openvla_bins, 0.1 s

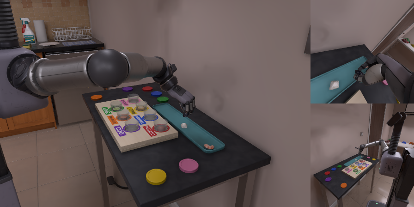R 119 28 885, 19 76 62, 76 28 -58, 5, tips 13 26 104, 13 50 105, 6 37 58, -8 35 51. Base. Camera 1336, -2 -92 -40

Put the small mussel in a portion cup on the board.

121 126 131 132 116 121 0 128 128 128 128 128 128 128 128 128 128 128 128 128 128 128
